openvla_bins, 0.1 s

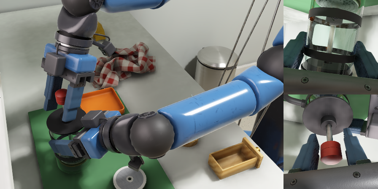R -163 29 619, -25 92 29, 80 37 -47, 44. L -152 83 669, -76 7 65, -53 52 -67, 80. Base. Camera 579, 1 -79 -62

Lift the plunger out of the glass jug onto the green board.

128 128 128 128 127 129 51 128 128 128 128 128 128 193 128 128 128
